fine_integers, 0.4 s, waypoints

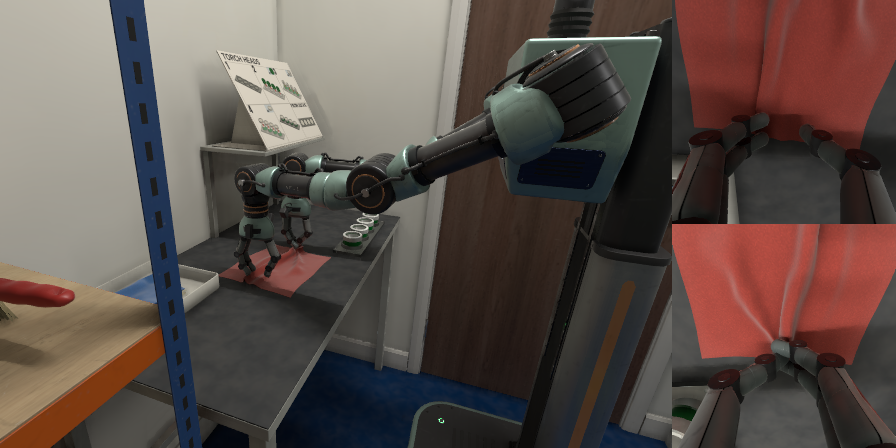R 638 -94 785, 1 0 -100, 100 1 1, 0, tips 0 -3 142, 12 -5 143, -12 0 146. L 650 100 785, 0 0 -100, -100 -1 0, 32, tips 0 25 146, 12 -23 147, -12 -24 147. Base. Camera 195 818 1216, 31 -89 -34, -94 -34 3
63833,-9397,78530,22071,22279,171,0,0,-344,14186,1151,-473,14342,-1151,19,14642,64996,9998,78547,-22327,22024,22,3170,0,2509,14601,1151,-2349,14675,-1152,-2392,14668,0,0,0

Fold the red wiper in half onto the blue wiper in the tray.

63824,-9401,78512,22074,22279,166,12481,0,-7392,14581,1151,7047,14774,-1152,7269,14666,65000,10010,78538,-22318,22013,-2,10761,0,6681,14578,1151,-6531,14710,-1151,-6500,14704,-5,1,0
